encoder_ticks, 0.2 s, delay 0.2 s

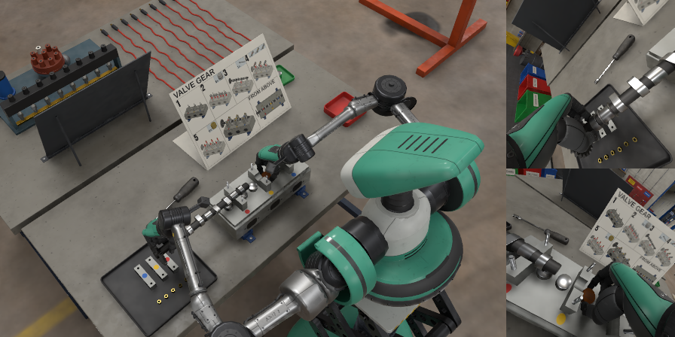R joints 103 23 -92 113 -123 83 -87, 461 63 113, -1 10 -99, 100 5 0, 13, tips 15 27 124, 16 66 125, 7 43 65, -9 41 58, -21 40 53. L joints 128 93 -110 113 77 -79 20, 442 445 133, -21 13 -97, -98 -5 21, 2, tips 15 -34 124, 16 -58 126, 7 -45 63, -10 -43 56, -22 -42 51. Torso joints 226. Base. Camera -257 697 1404, 47 -38 -80, -65 -76 -2
3216,2305,1007,3338,644,2990,1056,13,15,27,124,16,66,125,7,43,65,-9,41,58,-21,40,53,3509,3109,795,3336,2919,1148,2277,2,15,-34,124,16,-58,126,7,-45,63,-10,-43,56,-22,-42,51,226,0,0,2048

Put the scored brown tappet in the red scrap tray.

3238,2306,1032,3337,677,3008,1043,0,17,42,120,18,50,121,7,44,63,-10,41,57,-21,42,51,3511,3107,798,3336,2921,1143,2279,0,21,-63,111,22,-28,111,7,-45,63,-10,-42,56,-22,-42,51,226,0,0,2048
